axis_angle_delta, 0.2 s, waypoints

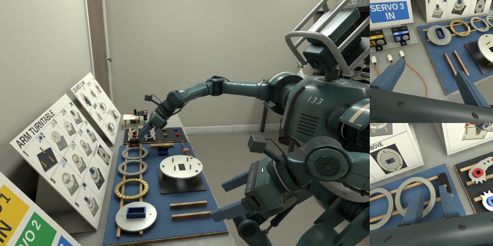R 659 -238 86, 69 -6 -72, -11 -99 -2, 29. L 490 310 170, 66 -39 -64, -51 -86 -1, 91. Base. Camera 650 693 495, -17 -92 -36, -98 17 3

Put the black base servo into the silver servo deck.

right position: 2.2 -2.5 -0.2; rotation: -0.22 -0.88 0.43 7.0
left position: 0.0 0.0 0.0
base: 0.0 0.0 0.0
